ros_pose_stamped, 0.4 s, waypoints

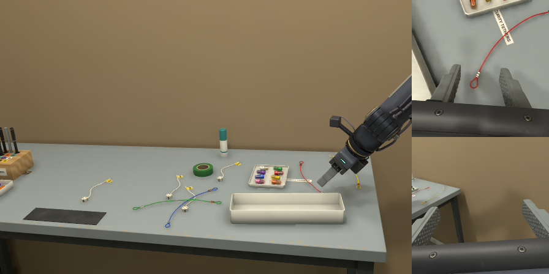R 379 -64 216, 54 84 -7, 84 -54 4, 110. L 279 536 53, 1 62 -79, 100 -2 0, 51. Base. Camera -822 68 641, 73 58 -36, 60 -80 -7
right_pose: {position: {x: 0.3789, y: -0.0638, z: 0.2159}, orientation: {x: -0.636, y: -0.363, z: -0.606, w: 0.312}}
right_gripper: {position: 0.1100}
left_pose: {position: {x: 0.2785, y: 0.5360, z: 0.0530}, orientation: {x: -0.675, y: -0.662, z: -0.232, w: 0.229}}
left_gripper: {position: 0.0514}
base: {forward: 0.0000, left: 0.0000, turn_left: 0.000}

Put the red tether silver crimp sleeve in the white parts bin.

right_pose: {position: {x: 0.3787, y: -0.0634, z: 0.2160}, orientation: {x: -0.635, y: -0.363, z: -0.606, w: 0.312}}
left_pose: {position: {x: 0.2764, y: 0.5485, z: 0.0190}, orientation: {x: -0.665, y: -0.671, z: -0.229, w: 0.232}}
left_gripper: {position: 0.0233}
base: {forward: 0.0002, left: 0.0002, turn_left: 0.000}
